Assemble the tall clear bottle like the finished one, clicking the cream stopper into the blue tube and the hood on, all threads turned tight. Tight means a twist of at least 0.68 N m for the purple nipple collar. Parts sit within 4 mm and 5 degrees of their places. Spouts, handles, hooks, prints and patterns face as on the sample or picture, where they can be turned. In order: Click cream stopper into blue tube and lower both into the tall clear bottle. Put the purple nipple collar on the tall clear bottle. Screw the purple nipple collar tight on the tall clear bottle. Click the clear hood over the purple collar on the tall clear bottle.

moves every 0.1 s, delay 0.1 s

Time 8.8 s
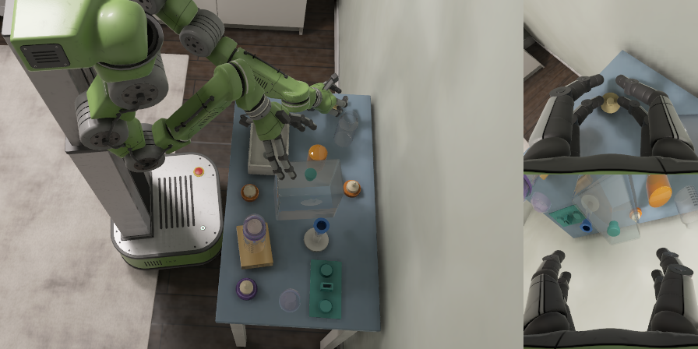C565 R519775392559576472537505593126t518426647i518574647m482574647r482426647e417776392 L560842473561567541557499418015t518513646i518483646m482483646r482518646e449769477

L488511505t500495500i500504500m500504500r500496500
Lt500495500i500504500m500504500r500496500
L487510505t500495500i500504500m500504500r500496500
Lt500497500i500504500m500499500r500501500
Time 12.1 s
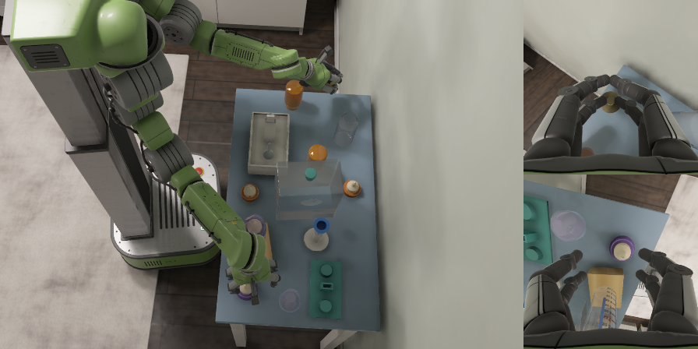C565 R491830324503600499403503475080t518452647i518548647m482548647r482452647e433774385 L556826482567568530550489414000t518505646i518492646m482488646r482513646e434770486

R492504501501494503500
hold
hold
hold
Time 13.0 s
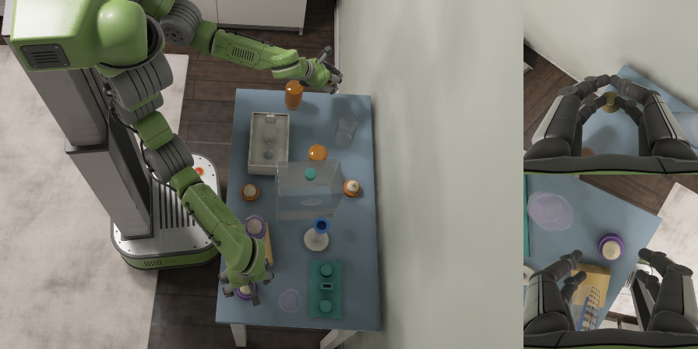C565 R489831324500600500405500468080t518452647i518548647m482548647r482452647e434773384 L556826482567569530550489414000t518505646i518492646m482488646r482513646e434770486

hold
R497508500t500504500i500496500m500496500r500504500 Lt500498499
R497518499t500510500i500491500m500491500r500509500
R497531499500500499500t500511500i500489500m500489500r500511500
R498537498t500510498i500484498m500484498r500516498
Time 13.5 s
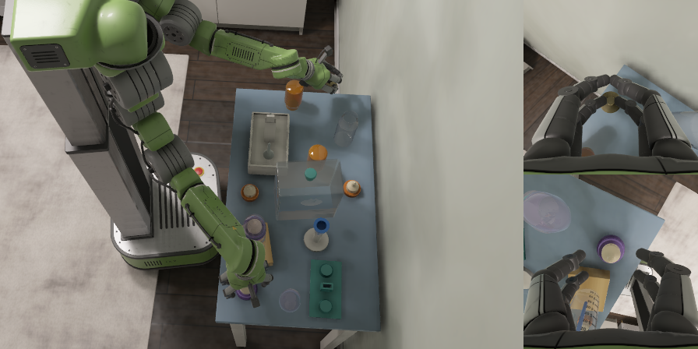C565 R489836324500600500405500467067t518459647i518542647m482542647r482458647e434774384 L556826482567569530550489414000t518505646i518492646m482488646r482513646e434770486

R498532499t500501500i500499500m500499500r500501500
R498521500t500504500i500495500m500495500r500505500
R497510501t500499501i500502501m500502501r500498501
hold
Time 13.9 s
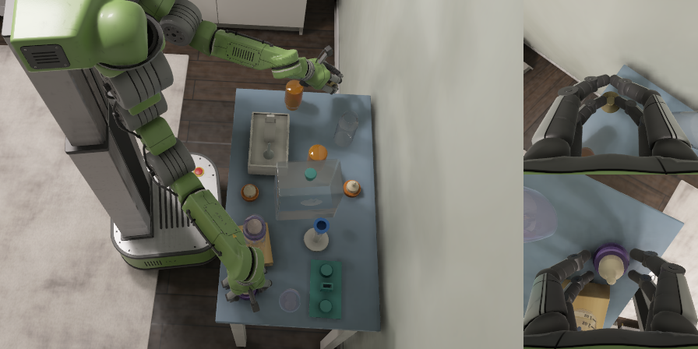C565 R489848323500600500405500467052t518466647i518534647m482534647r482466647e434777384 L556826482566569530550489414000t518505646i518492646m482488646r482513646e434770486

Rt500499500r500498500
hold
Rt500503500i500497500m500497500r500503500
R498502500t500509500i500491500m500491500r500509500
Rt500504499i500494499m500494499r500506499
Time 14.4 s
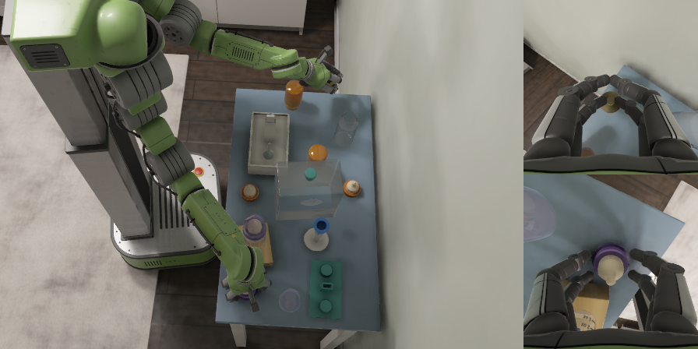C565 R488848323500600499405500467054t518465647i518535647m482535647r482465647e434777384 L556826482567568530550489414000t518505646i518492646m482488646r482513646e434770486

R498502500t500519495i500473492m500473492r500527492
Rt500504500i500496500m500496500r500503500
Rt500503500i500493499m500494499r500507499
Rt500520493i500469488m500470488r500531488
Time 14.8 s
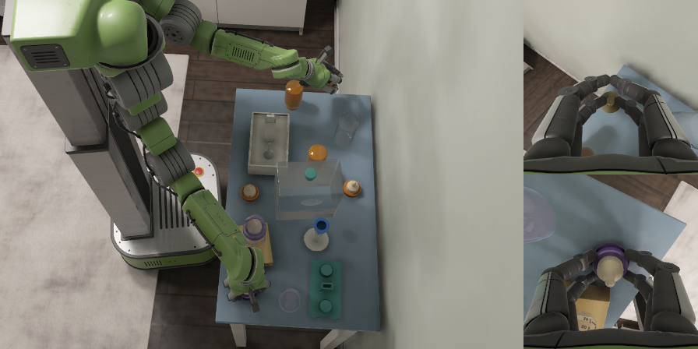C565 R489848323500600499405500467038t519473646i518527647m482527647r482472646e434777384 L556826482567569530550489414000t518505646i518492646m482488646r482513646e434770486

Rt500535482i500451471m500452471r500549472
Rt500537480i500447466m500448466r500553467
Rt499534483i500450470m500450470r500550471 L497501499
R497499500t498532484i500451471m500451471r500549472 L496498495499502500500
R497495500t498531485i500451472m500452472 L494494488499503500500
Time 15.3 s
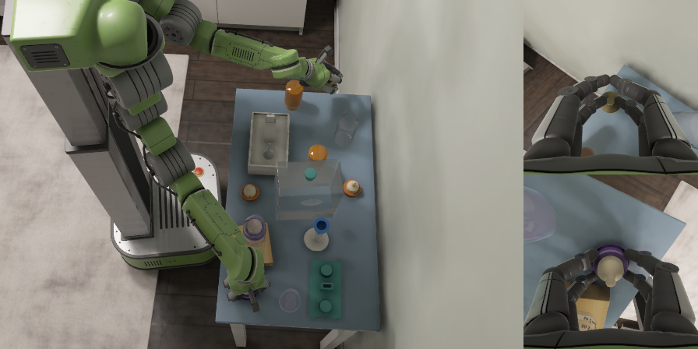C565 R489848323500600500405500467035t520476645i518527647m482526647r482473646e434777384 L556826482567568530550489414000t518505646i518492646m482488646r482513646e434770486

R497489499500499500500i500452472r500548473 L490487477499505500500
R498483499499497500500t499530486i500452473m500453473r500547474 L487480466500507500500
R499477496498494500500 L484475456499509501500
R500474493496490500500i500453474m500454474r500546475 L484471449499511501500
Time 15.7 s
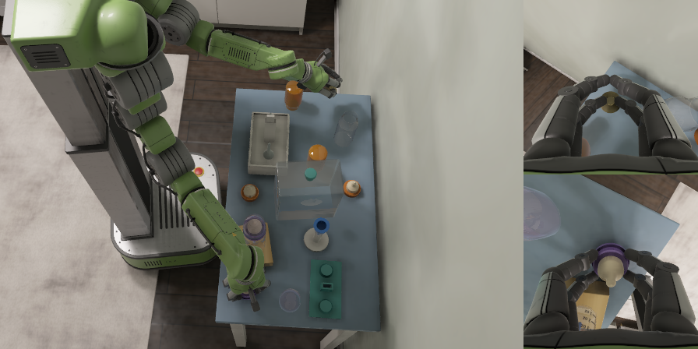C565 R489843323500600499406500465035t520476645i518527647m482526647r482473646e434776384 L553819471569569523543488410000t518505646i518492646m482488646r482513646e431768485

R501470487494488500500 L484470446499512502500
R502468485493487500500 L485470445498512501500
R503466482493488501500t499529486i500454474 L487471444498512501500
R504466481493488502500t499529487 L489472443498512501500
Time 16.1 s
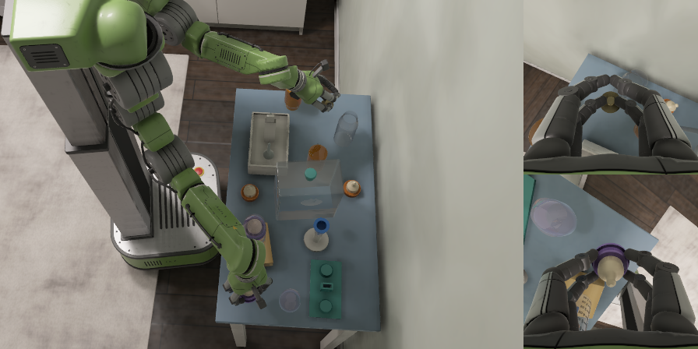C565 R490830318501599490414496450035t520476645i518527647m482526647r482473646e434773383 L548807448570570511528486405000t518505646i518492646m482488646r482513646e431765481

R504466481493488503500i500454475 L491472443499511500500t500497499
R505467482493488503500e520493485 L492472443499511500500e532481471
R505467483492489503500e524486482 L493473442499511500500e528486479
R506467483492490504500 L493474442499511499500
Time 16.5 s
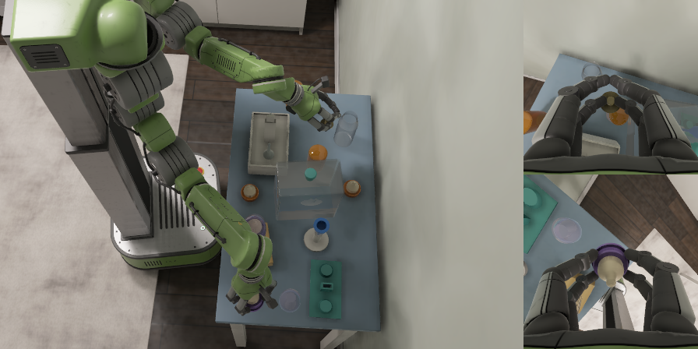C565 R493817311500598481423488438035t520476645i518527647m482526647r482473646e437770381 L546796427571570501515485402000t518505646i518492646m482488646r482513646e434761475

R507467484492490506500 L493476441499511499500
R508467485492490506500 L494477441499511499500
R509467486493491507500e525491486 L494478441499510499500e532473464
R509468487493492508500 L494478441500510499500t500498499
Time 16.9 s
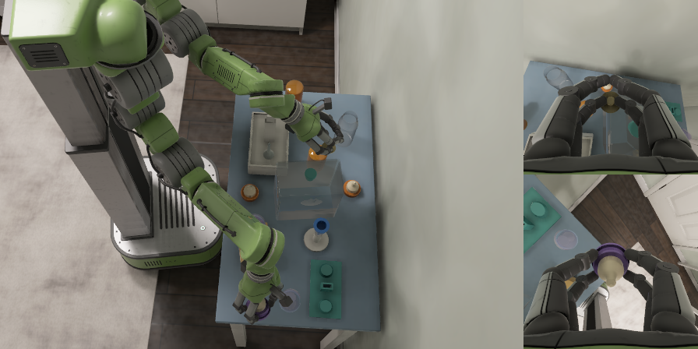C565 R497803303497595469434475429035t520476645i518527647m482526647r482473646e441765377 L545786402571569489500484401000t518505646i518492646m482488646r482513646e440756464

R509471489493494508500 L493478441500510499500
R508474491494494507500e531478487 L494479441500510498500e527482475
R505480494495495505500 L494481447500509498500
R502483496496497503500 L494483455501507499500
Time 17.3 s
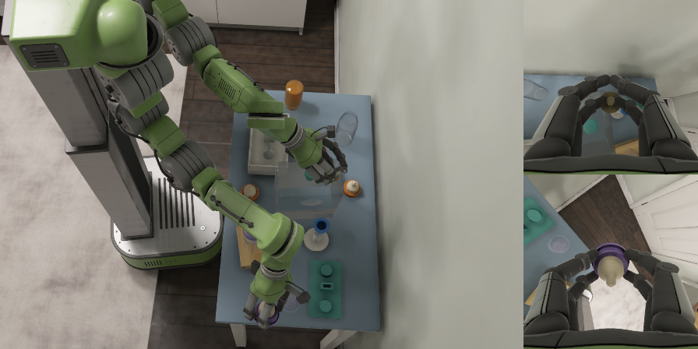C565 R502789298490590459446460426035t520476645i518527647m482526647r482473646e447758373 L544776374570568478485484402000t518505646i518492646m482488646r482513646e446745447

R500489497497498502500m500455475r500545476 L495487469501505500500
R499494499 L495493482501504500500
R498498500499499500500 L497498493
hold
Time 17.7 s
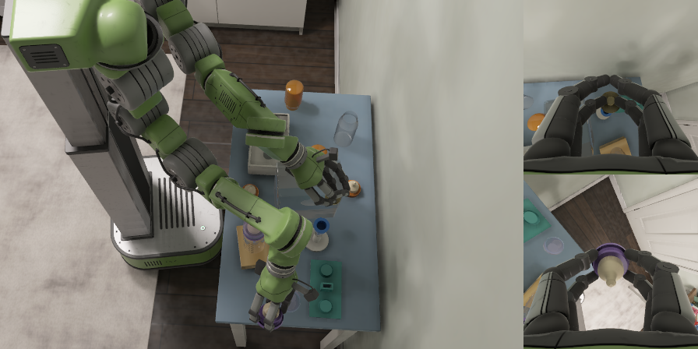C565 R503785296489589455449456426035t520476645i518527647m482526647r482473646e449757373 L543771362569568476480486403000t518505646i518492646m482488646r482513646e448740441

hold
hold
L496501502
hold
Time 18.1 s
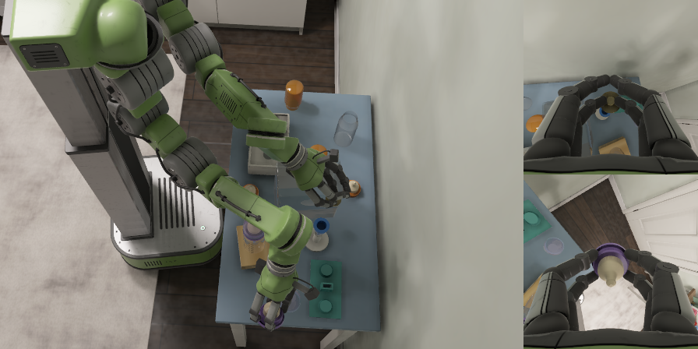C565 R503785297489588454449456426035t520476645i518527647m482526647r482473646e448757373 L543771362569568475479486403000t518505646i518492646m482488646r482513646e448739440

R496503500 L496503502
R496509500e521502492 L497509502e520491496
R497514501e521506492 L497514502e520495496
R497515501e521507492 L496514502e520498496
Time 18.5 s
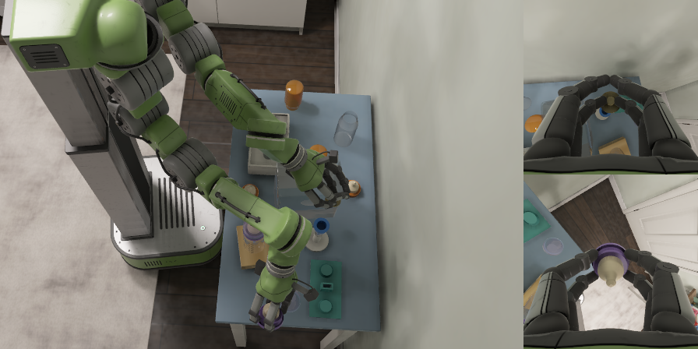C565 R503788296489588455449456426035t520476645i518527647m482526647r482473646e448759373 L543774362569568475479486403000t518505646i518492646m482488646r482513646e448740440

R497511501e521504492 L496510501e521499495
R497509501e521503492 L496509501e521499495
R497509501e521504492 L496509502e521499495
R496510501e521504492 L497509502e521499495
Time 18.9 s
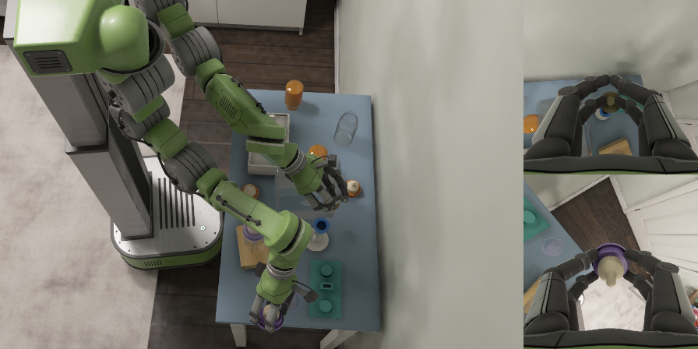C565 R503791296489588455449456426035t520476645i518527647m482526647r482473646e448762373 L543777362569568475479486403000t518505646i518492646m482488646r482513646e448743440

R496510501e520504492 L497509502e521499495
R497509501e520503492 L497508502e521499495
R497509500e521503492 L496509502e520499495
R497508500e521503492 L496508501e520498495
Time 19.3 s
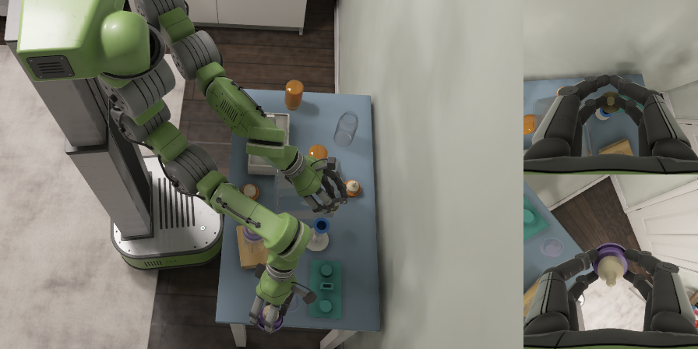C565 R503794297489588455449456426035t520476645i518527647m482526647r482473646e448765373 L543780362569568475479486403000t518505646i518492646m482488646r482513646e448746440

R497509501e520504492 L496508501e520498495
R497509501e520504492 L497508501e520498495
R496510501e520504492 L497510502e520499496
R496510500e520504492 L497509502e520499496
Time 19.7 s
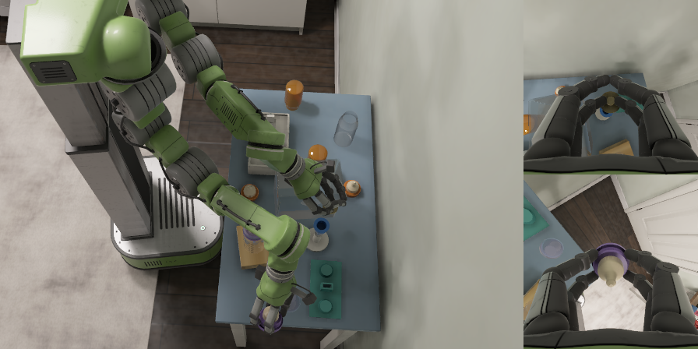C565 R503798297489588455449456426035t520476645i518527647m482526647r482473646e449770373 L543784361569568475479486403000t518505646i518492646m482488646r482513646e448750440

R497510500e520504492 L496509502e520499496
R497509501e520503492 L496508502e520499496
R497508501e520503493 L496508502e520499496
R497508501e520503492 L497508502e520498495
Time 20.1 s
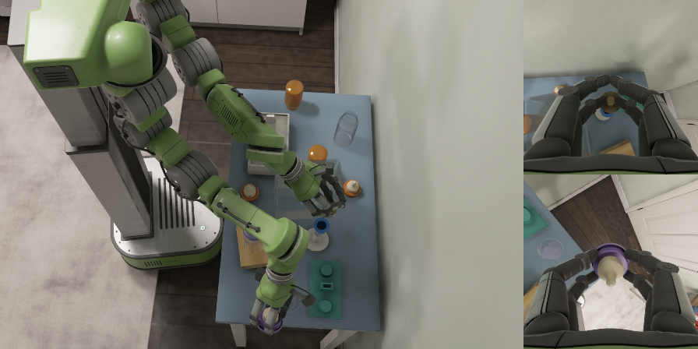C565 R503802296489588455449456426035t520476645i518527647m482526647r482473646e449773373 L543787362569568475479486403000t518505646i518492646m482488646r482513646e448754440

R497508501e520503492 L497508502e520498495
Re520502492 Le520497495
Re521500492 Le520496495
R497501500 L496500501
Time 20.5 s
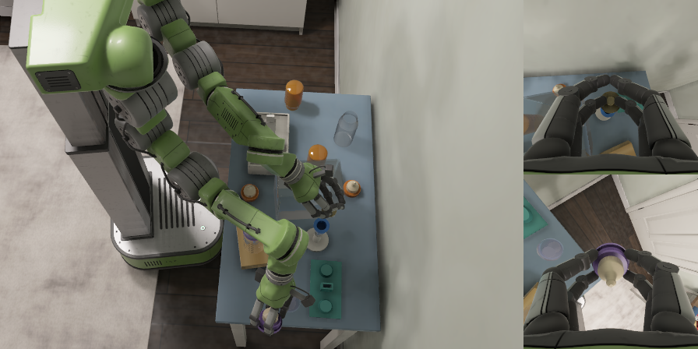C565 R503803297489588455449456426035t520476645i518527647m482526647r482473646e449775373 L543789362569568475479486403000t518505646i518492646m482488646r482513646e448756440

hold
hold
hold
R495496498499502498500 L496504501501501499500
R494489496498504495500 L496507500
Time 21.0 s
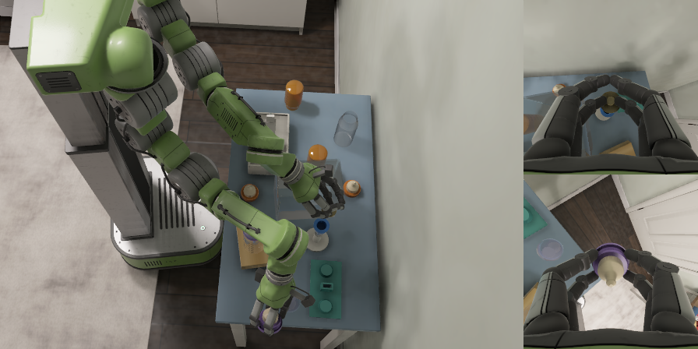C565 R503803296490588454448456427035t520476645i518527647m482526647r482473646e449775373 L543789361569568475479486403000t518505646i518492646m482488646r482513646e448756440

R490478491497507491500 L495513499502502499500
R487469486495510487500 L494518498504504498500
R483459481493513484500 L492525497506505498500
R481454479490514482500 L492527496506505497500
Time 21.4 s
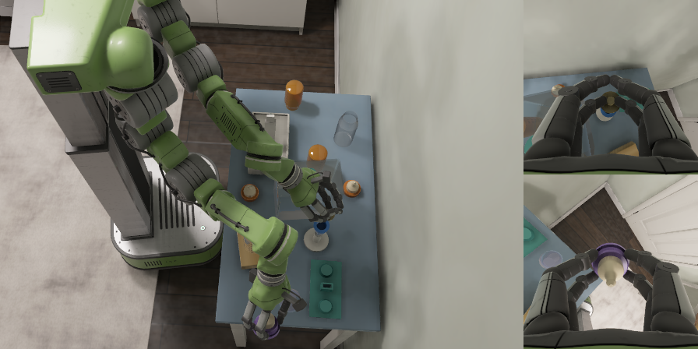C565 R500793292497587450435460435035t520476645i518527647m482526647r482473646e447775372 L542795360569568475475490404000t518505646i518492646m482488646r482513646e448758440

R482458480486513483500 L492526496505504497500
R485468484484511486500 L493522498504504498500
R490478489487508491500 L494516501503503499500
R494486493492505494500 L496510502502502499500
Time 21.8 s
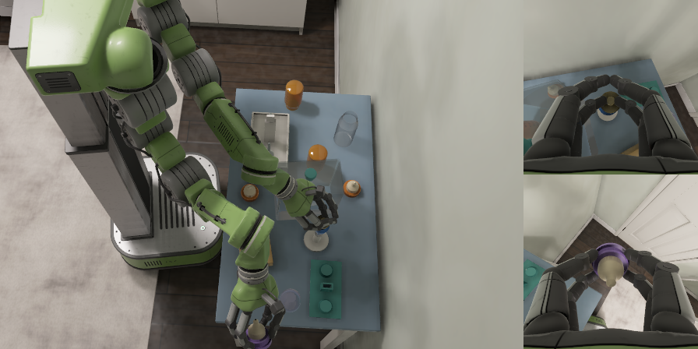C565 R495775283505574433417466456035t520476645i518527647m482526647r482473646e445776371 L541805358570567476469498405000t518505646i518492646m482488646r482513646e447760438

R496494497496502497500 L496505502
R496499498498501499500
hold
hold
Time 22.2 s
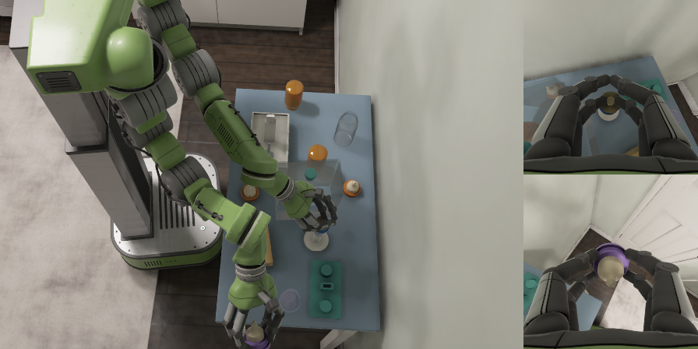C565 R494773282505571430415467460035t520476645i518527647m482526647r482473646e444777371 L540806358570567476469499405000t518505646i518492646m482488646r482513646e447761438

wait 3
R497503500 L497500503
hold
R496502500 L497500503
hold
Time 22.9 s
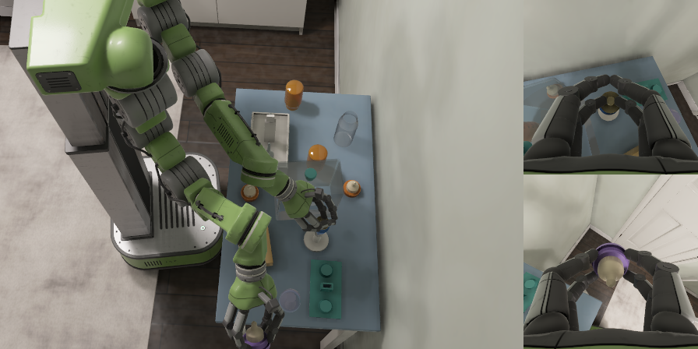C565 R494773282505571430415467460035t520476645i518527647m482526647r482473646e444777371 L541806358570567476469499405000t518505646i518492646m482488646r482513646e447761438

hold
L496503503501500499500
L496507503
L497510502502500499500
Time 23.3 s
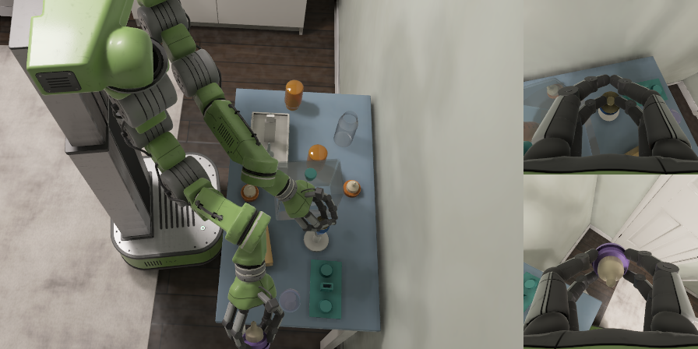C565 R494773282505571430415467460035t520476645i518527647m482526647r482473646e444777371 L541807359570567476469499405000t518505646i518492646m482488646r482513646e447761438

L497511502
L497511503
L496512503
L496511503
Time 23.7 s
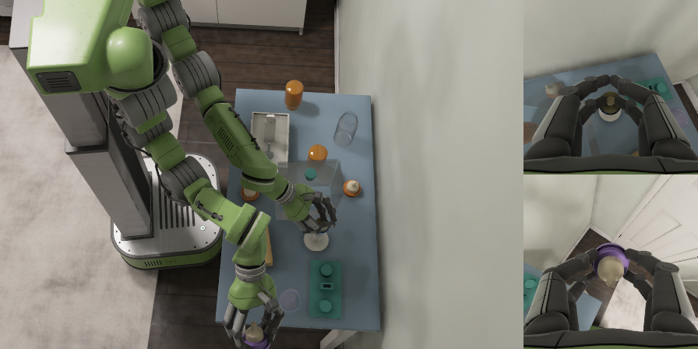C565 R494773282505571430415467460035t520476645i518527647m482526647r482473646e444777371 L541812359571567478469501405000t518505646i518492646m482488646r482513646e448762437

L496511503
L495514504
L495517505
hold
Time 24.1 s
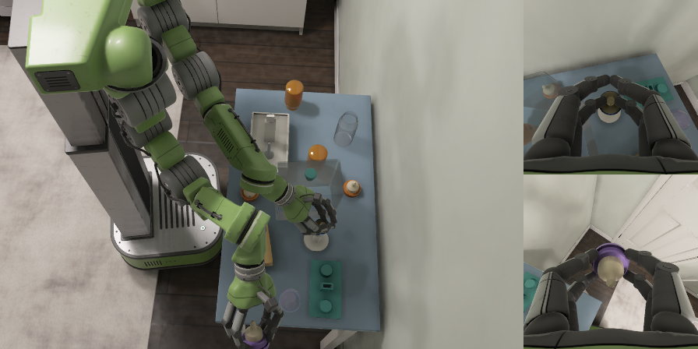C565 R494773283506571430415467460035t520476645i518527647m482526647r482473646e444777371 L541812358572566477469500405000t518505646i518492646m482488646r482513646e448762437

L496517506
hold
L495516506
L494515506
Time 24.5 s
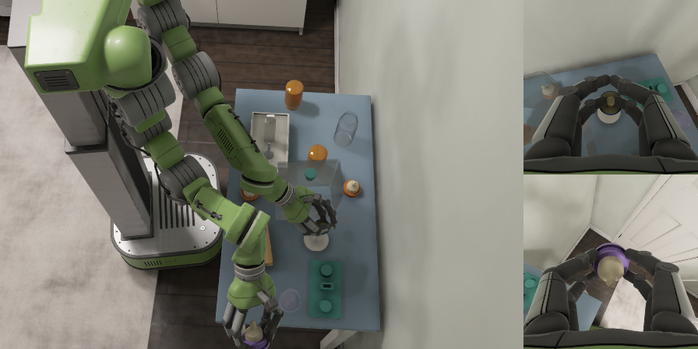C565 R494773282505571430415467460035t520476645i518527647m482526647r482473646e444777371 L541813358572566477469500405000t518505646i518492646m482488645r482513646e448762437

R498502498502501500500 L494510506
R499502498503501500500 L495504506
R499501498 L496495505
R497501499501501501500 L496484504
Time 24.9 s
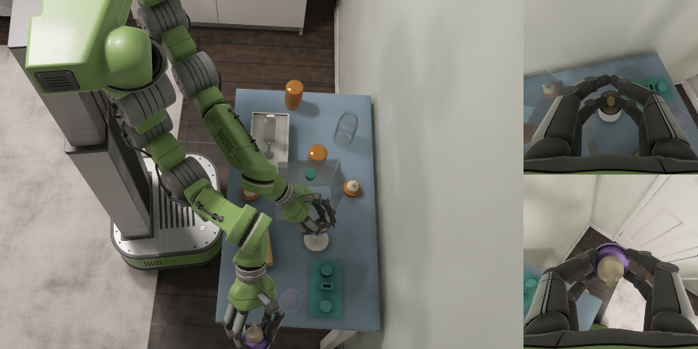C565 R495774282505573432415467459035t520476645i518527647m482526647r482473646e445776370 L541812359571567478469501405000t518505646i518492646m482488646r482513646e448762437

R494500501499500499500 L496466502
R491500504497497497500 L496454504498499500500
R488501506496496495500 L500449511491494503500
R487502506496496494500 L504451521482488506500
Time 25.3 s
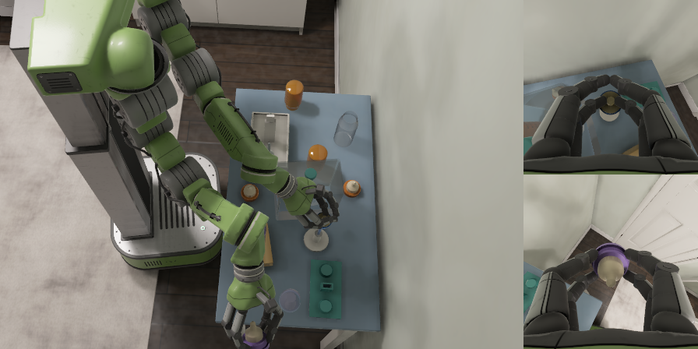C565 R493773283509570429415469458035t520476645i518527647m482526647r482473646e442778373 L541796360570567476472495404000t518505646i518492646m482488646r482513646e447759439

R490503504497497495500 L511453532477485507500
R494502502 L515457541475485507500
R496502501 L518461548476486506500
R496502500500500499500 L518464551478487506500
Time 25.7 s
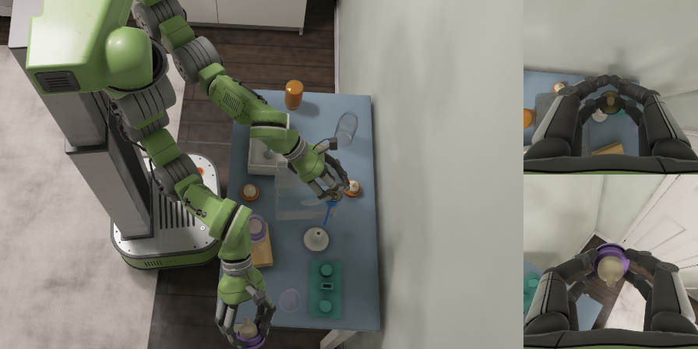C565 R491773284514568428415471457035t520476645i518527647m482526647r482473646e439781376 L547777375570564468494461408000t518505646i518492646m482488646r482513646e448761451

L518469554483488504500
L518474556489489502500
L517484559497492499500
L517493560505494497500
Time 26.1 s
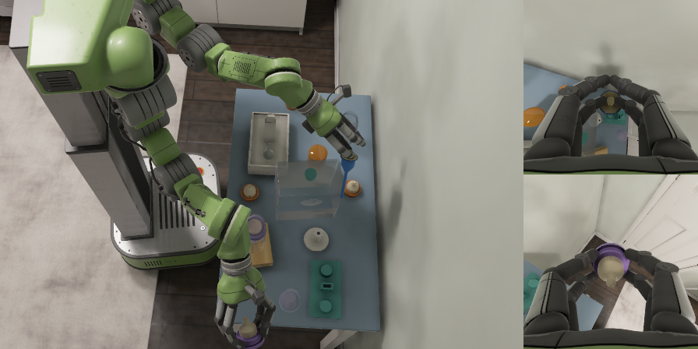C565 R491773284515567427414472457035t520476645i518527647m482526647r482473646e439781376 L556766398573561467508445417000t518505646i518492646m482488646r482513646e450763462

L515503560513496496500
L513509559518497496500
L511515558523499498500
L509519555525500499500
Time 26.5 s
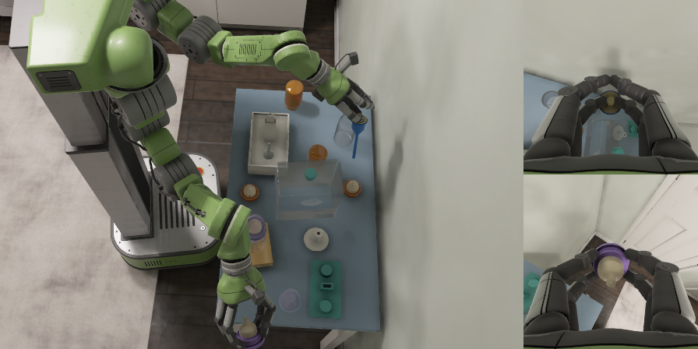C565 R491773284515567427415472457035t520476645i518527647m482526647r482473646e439781376 L562767420576562481509461409000t518505646i518492646m482488646r482513646e450764468

L507519550525501501500
L504520542523501502500
Re515498495 L502514530518501502500e522489501
L499511518512501502500
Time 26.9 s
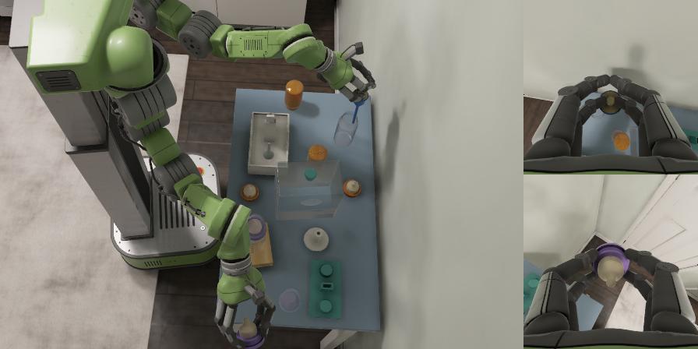C565 R491773284515567427415472457035t520476645i518527647m482526647r482473646e439781376 L566775441575566502508495400000t518505646i518492646m482488646r482513646e449764473

L498506509506500501500
L497504504503500500500
L497502501501500500500
hold
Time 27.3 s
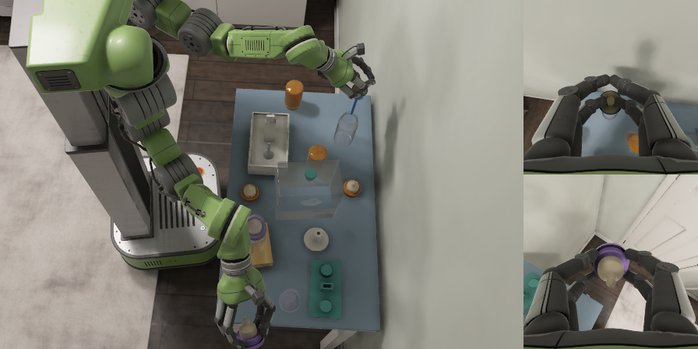C565 R491773284514567427415472457035t520476645i518527647m482526647r482473646e439781376 L566776443574567506508501400000t518505646i518492646m482488646r482513646e449763473

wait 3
L496502500
hold
L496502500
hold
hold
L495509500
L495519500501500498500
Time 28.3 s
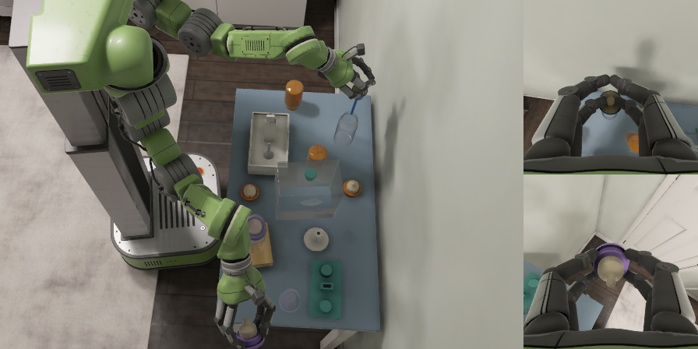C565 R491773284514567427415472457035t520476645i518527647m482526647r482473646e439781376 L566776443574567506508501400000t518505646i518492646m482488646r482513646e449764473

L495533500
L496543500
L496549500
L497549501
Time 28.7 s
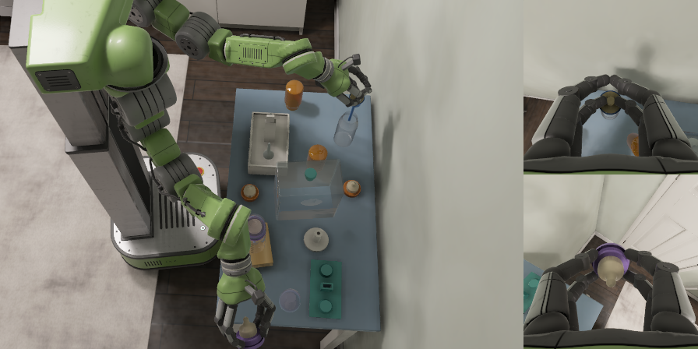C565 R491773284515567427414472457035t520476645i518527647m482526647r482473646e439781376 L566790443575566507508501400000t518505646i518492646m482488646r482513646e446771474

L496541501
L496531501
L496523500
L497518500
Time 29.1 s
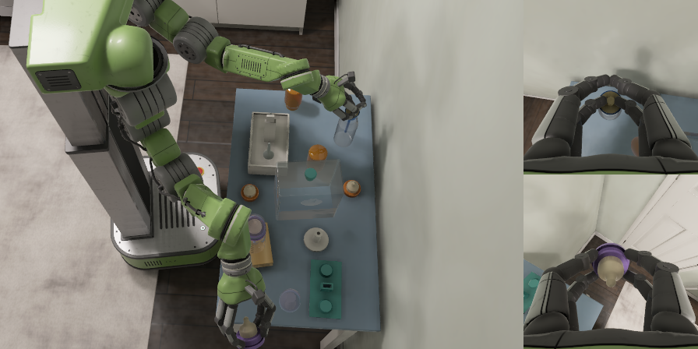C565 R491773284514567427415472457035t520476645i518527647m482526647r482473646e439781376 L566804443575566507508501400000t518505646i518492646m482488646r482513646e444775475

L497516500
L497513501
L496509501
hold
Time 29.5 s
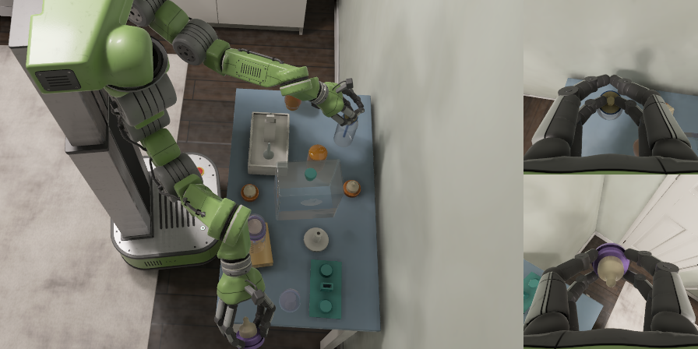C565 R491773284514567427415472457035t520476645i518527647m482526647r482473646e439781376 L566810443575566507508501400000t518505646i518492646m482488646r482513646e444777476

hold
hold
R500502503501499500500 Lt500502500i500499499m500501499r500499499
R504503507502498501500 L497503500t500520503i500482503m500486502r500514502
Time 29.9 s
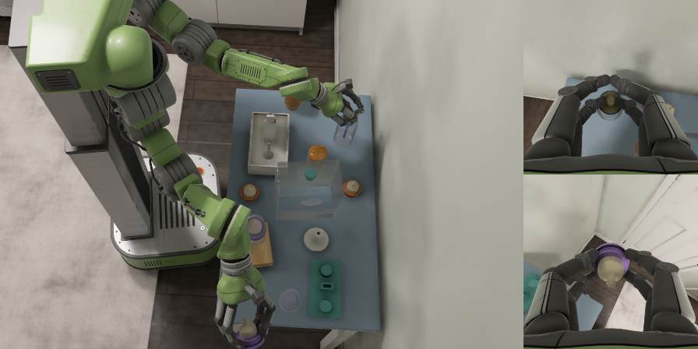C565 R491774285515568428415472456035t520476645i518527647m482526647r482473646e439781376 L566811443575565507508501400000t518505646i518492646m482487646r482513646e444777476

R511504514504496501500 Lt500537502i500464502m500469501r500531501
R517505521506495501500 Lt500541499i500461500m500464500r500536500
R525507529509493501500 L497497501t500527498m500472499r500528499
R529508535510491502500 L497489501501501499500t500512498m500487499r500513499
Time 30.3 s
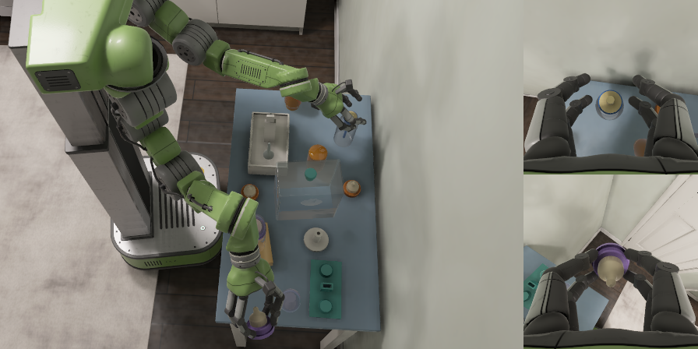C565 R499775293518573434419474448035t520476645i518527647m482526647r482473646e441780377 L566810443575566507508501400078t518548647i518454647m482454647r482546647e444777476

R531508538511490503500 L496481501506506496500
R531508539511490503500 L495477501512513492500t500499500i500499500
R531507540511490503500 L494475503521519484500t500499500
R530508542510489503500 L493477505528523478500
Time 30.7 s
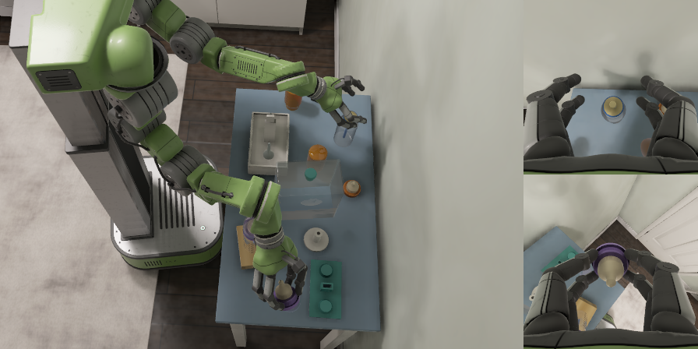C565 R514778310523583448428479434035t520476645i518527647m482526647r482473646e445775378 L566801443583556504493517402084t518550646i518449647m482450647r482550647e440778478

R528507544509488503500 L492481506532524475500
R526508545509487504500 L492484507533523474500
R525507546508487504500 L493489508533520474500
R523507547507487503500 L494492508533518474500
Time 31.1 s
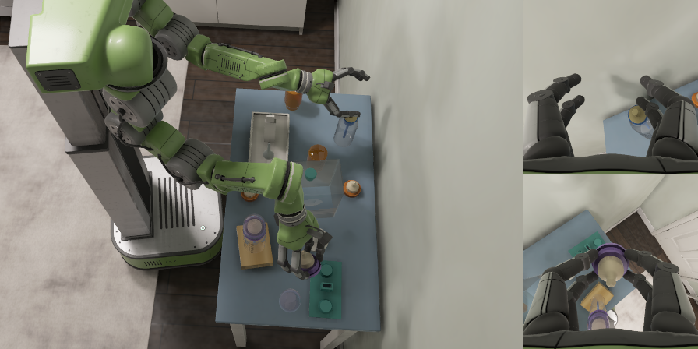C565 R526781329525589463442483420035t520476645i518527647m482526647r482473646e449771381 L564792446597525494479563426084t518550646i518450647m482450647r482550647e428783485

R521507549506486503500 L495496508533516476500
R519507550506485503500 L495498510533514478500
R518507551505484503500 L496501511534513480500
R516507551505484503500e529491508 L496504511534512481500
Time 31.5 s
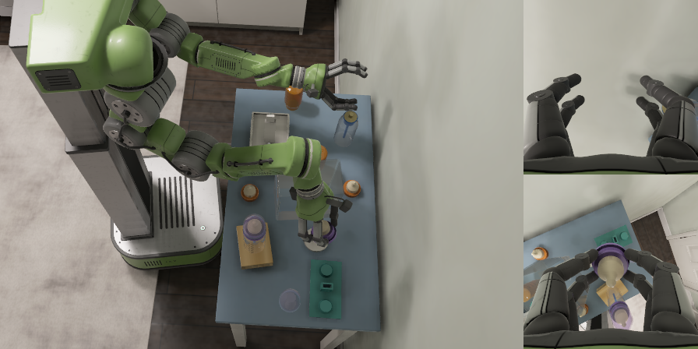C565 R535783347527593473458487410035t520476645i518527647m482526647r482473646e451770384 L564789449598503481490592462084t518550646i518450647m482450647r482550647e424786489

R515507552504484502500e528490509 L497506511533511483500e524503497
R515507552504484502500e528489510 L497507511533510484500
R514508553504483502500 L497508512534510487500
R513508553504482502500 L497509512534510488500
